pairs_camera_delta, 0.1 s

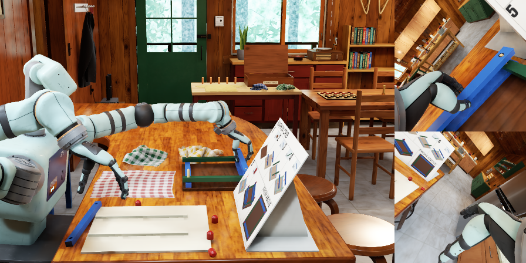R -201 126 1066, 1 97 25, 98 4 -20, 81, tips 13 -10 103, 18 89 104, 3 90 105. L 165 103 1856, -1 97 25, -100 -1 -1, 15, tips 13 -26 105, 18 -53 105, 3 -53 105. Base. Camera 1626, 0 -97 -24

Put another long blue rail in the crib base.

R: position x=+0 y=+0 z=+0 rotation rx=+0.0 ry=-0.1 rz=+0.0 | L: position x=+0 y=+5 z=+2 rotation rx=-0.1 ry=+0.0 rz=+0.0 grip=-14 thumb thumb_x=+1 thumb_y=-15 thumb_z=-4 index index_x=+0 index_y=+10 index_z=-3 middle middle_x=+0 middle_y=+6 middle_z=-3
